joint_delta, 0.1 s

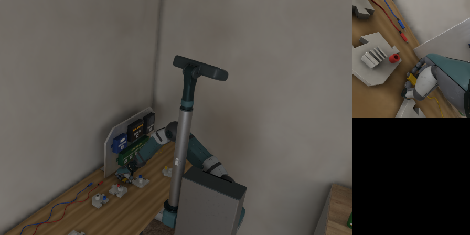R joints -77 58 89 -5 -19, 205 632 819, 21 1 -98, -4 100 0, 17, tips 17 25 107, 17 69 108, 6 43 74. Torso joints 671. Base. Camera -1116 -301 2020, 81 40 -42, 48 -87 11

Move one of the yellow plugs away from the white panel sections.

Rt500501500i500499500m500500500 B500500500
